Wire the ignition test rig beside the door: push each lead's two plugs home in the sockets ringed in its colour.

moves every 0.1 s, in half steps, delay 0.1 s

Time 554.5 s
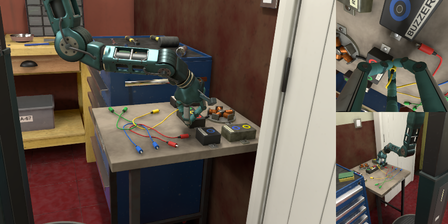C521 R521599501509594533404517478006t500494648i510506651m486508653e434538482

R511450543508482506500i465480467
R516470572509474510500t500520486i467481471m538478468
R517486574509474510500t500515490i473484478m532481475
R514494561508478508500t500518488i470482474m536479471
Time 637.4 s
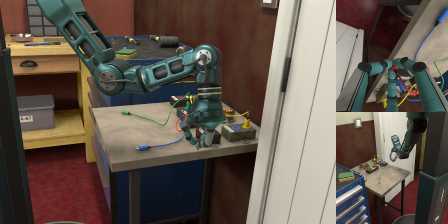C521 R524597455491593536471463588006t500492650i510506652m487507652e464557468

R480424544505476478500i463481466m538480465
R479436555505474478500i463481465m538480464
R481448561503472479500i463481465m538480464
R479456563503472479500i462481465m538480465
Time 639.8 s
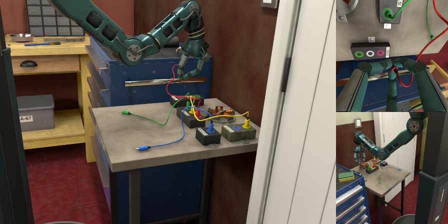C521 R517577553465593511407464508006t500492650i510506652m487507652e470545517

R506554531495498512500t500524484i461482465m539481464
R504544515496500507500i461482465m539481464
R502530508i461482465m540481464
R500516502500500500500i461482465m540481464
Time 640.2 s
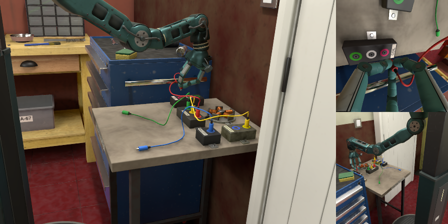C521 R518588561455589505412454509006t500492650i510506652m487507652e474536523

Ri461482465m539481464
Ri461483464m539481464
R502498499i461483464m540481463
Ri461483464m540481463
R500504500i461483464m540481463
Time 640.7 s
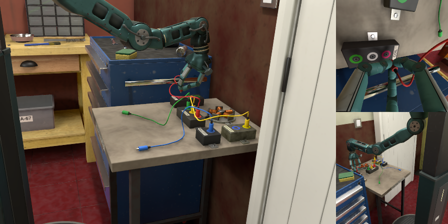C521 R518590562454589505412454509006t500492650i510506651m487507652e474536523

R500518500497500495500i461483464m539481464
R500524500496500493500t500523484i461483464m539481464
R500520500i461483464m540481463
R500514500499500498500i461483464m540481463
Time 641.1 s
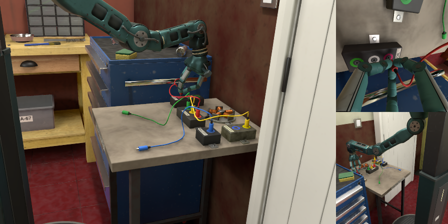C521 R518594562457590503410457509006t500492650i510506651m487507652e473537524

R500510500i461483464m540481464
R500510500t500523485i461483464m539481464
R500514500i461483464m540481464
R500516500i461483464m540481464
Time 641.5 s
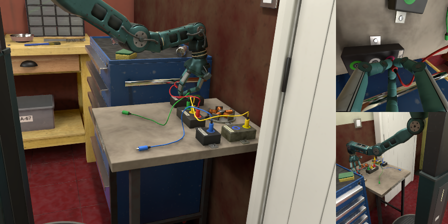C521 R518596562458591503410458509006t500492650i510506651m487507651e472538524

R500518500i461483464m539481464
R499522498i461483464m539481464
R499522498i461483464m540481464
R498526499i461483464m540481464
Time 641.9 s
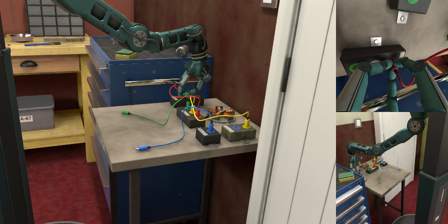C521 R518597562458591504410458509006t500492650i510506651m487507651e472537524

Rt500527480i464479467m537479467
hold
hold
R500510500
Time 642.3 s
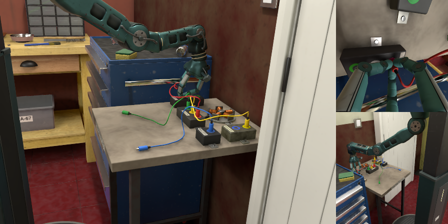C521 R518597562458591504410458509006t500493650i510506651m487507651e473537524

R500498500
R502498499
R502498499
hold
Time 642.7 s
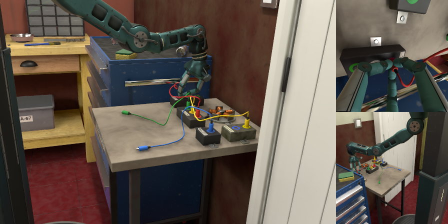C521 R518597562457590503410457510006t500493650i510506651m487507651e472538524

hold
hold
Rt500521486i471483476m530483477
Rt500507496i489494494m511493494
Rt500499500i500500501m500500501
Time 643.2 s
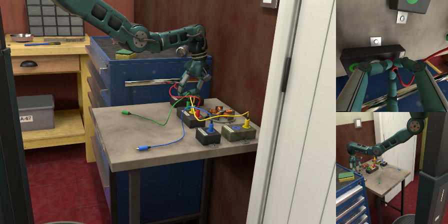C521 R518597562458591503410458510006t500492650i510506651m487507652e472538524

R500498500t500499500i501500500m499500500
Rt500499499i501501499m499501499
Rt500498500i501501499m499501499
Rt500496499i503501499m498501499
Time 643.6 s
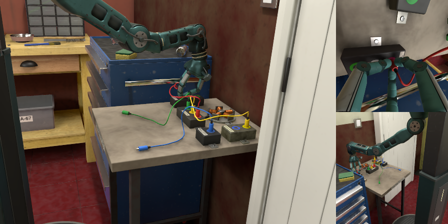C521 R518597562458591503410458510012t500490651i512507652m485509653e472538524

Rt500497500m498501500
hold
Rt500497501i502501500m500500501
Rt500495502i502501501
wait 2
R500498500t500497501
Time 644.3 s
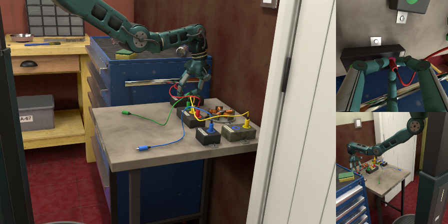C521 R518597562458591503410458510020t500484651i516509652m483510653e472538524

R502490499t500496501e502486501
R502478499t500497501e502472501
R500464500e501462502
R498456501t500501500e501458502
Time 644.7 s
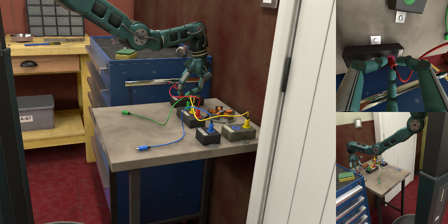C521 R518594562458591503410458510022t500480652i516510652m483510653e472535524

R498448501t500501500e501456502
R500446500e501456502
R500454500e500456500
R500456500e500456500
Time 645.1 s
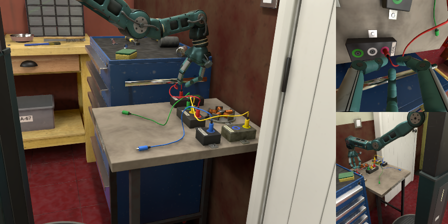C521 R518583562458591503410458510022t500481652i516510652m483510653e472525524

R499458498e500456500
R500458500e500456500
R500460500e501456502
R500456500e501456502
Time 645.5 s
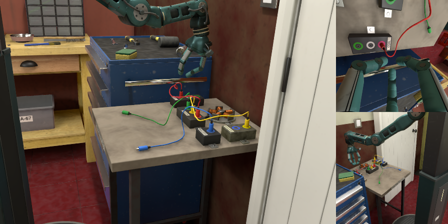C521 R518573562458591503410458510022t500481652i516510652m483510653e472516524

R500454500e500456500
R500456500e500456500
R500458500e500456500
R499458498e500456500
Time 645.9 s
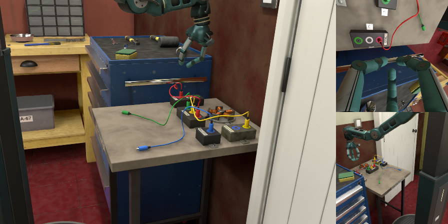C521 R518565562458591503410458510022t500481652i516510652m483510653e472506524

R500458500e500456500
R500466500e500456500
R500478500e501466502
R500490500
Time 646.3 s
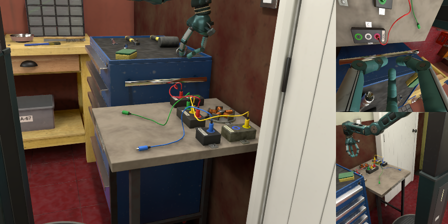C521 R518555562458591503410458510022t500481652i516510652m483510653e472496524

hold
hold
hold
R488506493496508501500
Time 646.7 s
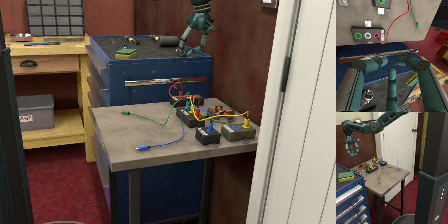C521 R518554562458591503410458510022t500481652i516510652m483510653e472494524

R474516486492516502500
R462528481488524503500
R455534477486530502500
R450536474486532502500
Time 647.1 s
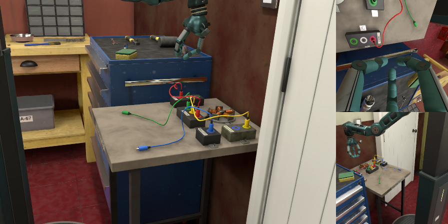C521 R513557559457590503412457522022t500481652i516510652m483510653e469499523

R450536474486532504500
R450536474485530504500
R450536474485530504500
R450536476486532504500
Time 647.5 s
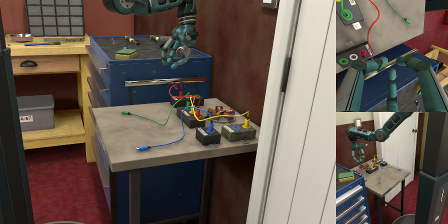C521 R502565554456590504421460547022t500481652i516510652m483510653e461508519

R451538478487532505500
R453540477486532508500
R455540479486532510500
R458542480488530509500
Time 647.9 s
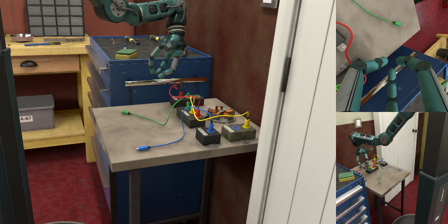C521 R491574548454589506437463569022t500481652i516510652m483510653e455514516

R458544482488530509500
R456544482488532511500
R458544482491532513500
R460546479491530515500
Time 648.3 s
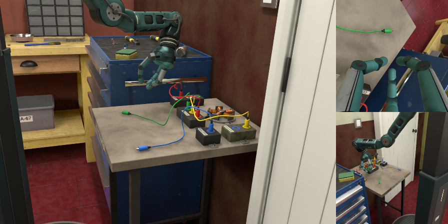C521 R481583544450586509458466585022t500481652i516510652m483510653e452517513

R462548479491530515500
R466544482494526516500
R472540487498520515500
R481532490499514511500
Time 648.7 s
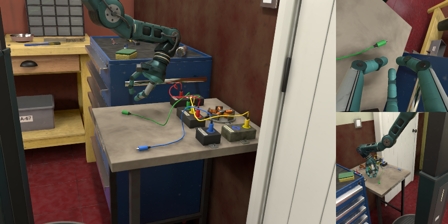C521 R473594540443580516482468593022t500481652i516510652m483510653e453517511

R485522491500510508500
R493512496
hold
hold
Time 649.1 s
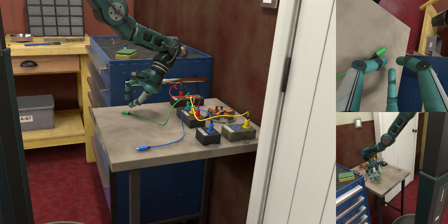C521 R469599539439576521492468594022t500481652i516510652m483510653e456516511

R499498498498500501500
hold
R499500498500502500500
R493506487502506501500
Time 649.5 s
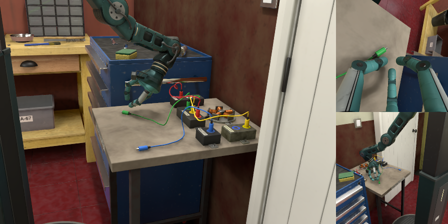C521 R469599539439576521492468595022t500481652i516510652m483510653e456516511

R483510473503512505500
R477512467502516508500
R480512470501516506500
R489518482501510504500
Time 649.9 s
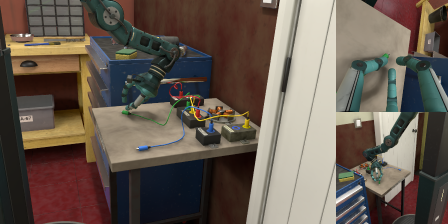C521 R467600535439575526499467594022t500481652i516510652m483510653e452520506

R497520495
R500518500500500500500
R502514499
R500508500
